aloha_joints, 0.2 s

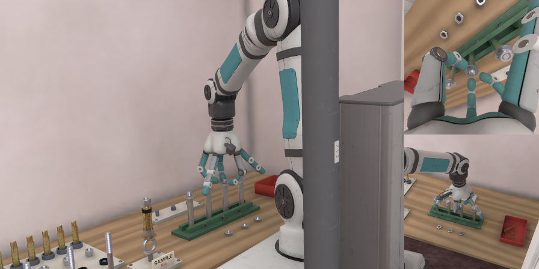R joints 27 2 121 0 57 -23, 429 -190 919, 0 0 -100, 100 -7 0, 32, tips 0 -24 133, 113 -37 129, 14 19 132, -14 19 132, -113 -37 129. Torso joints 538. Camera -417 850 1337, 65 -73 -20, -76 -65 -5
[0.476, 0.036, 2.105, -0.001, 0.995, -0.406, 0.20, 0.000, -0.024, 0.133, 0.113, -0.037, 0.129, 0.014, 0.019, 0.132, -0.014, 0.019, 0.132, -0.113, -0.037, 0.129, 0.538]

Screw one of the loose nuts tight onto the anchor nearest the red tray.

[0.475, 0.030, 2.097, -0.001, 1.009, -0.405, 0.20, 0.000, -0.024, 0.133, 0.113, -0.037, 0.129, 0.014, 0.020, 0.132, -0.014, 0.019, 0.132, -0.113, -0.037, 0.130, 0.538]
